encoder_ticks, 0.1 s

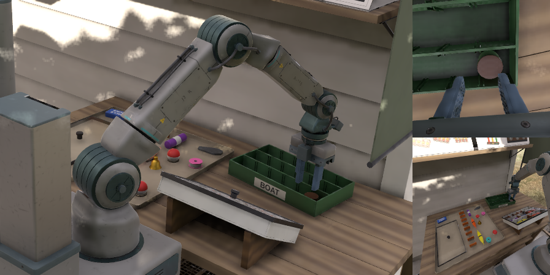R joints 19 42 -3 87 3 52 -14, 601 -207 78, 0 0 -100, -16 -99 0, 42. Torso joints 477. Base. Camera -867 -868 895, 76 51 -41, 58 -81 7
2260,2520,2009,3033,2084,2638,1886,42,477,0,0,2048

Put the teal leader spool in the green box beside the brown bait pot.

2199,2453,2003,3122,2080,2621,1953,42,477,0,0,2048
